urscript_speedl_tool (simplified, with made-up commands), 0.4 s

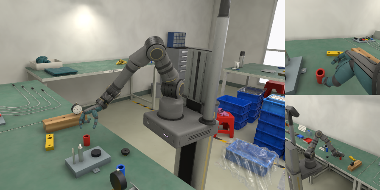R -244 447 840, 1 77 -64, -100 0 -2, 31, tips 13 10 104, 13 70 105, 5 37 62. Base. Camera 1324, 1 32 95, 100 -3 0

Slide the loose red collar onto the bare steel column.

speedl(in_tool([-0.003, 0.000, 0.073, 0.00, 0.00, 0.00]), a=5)
rq_move(181)
set_thumb([0.000, 0.013, 0.000])
set_index([0.000, -0.013, 0.000])
set_middle([0.000, 0.000, 0.000])
set_base([0.000, 0.000, 0.000])
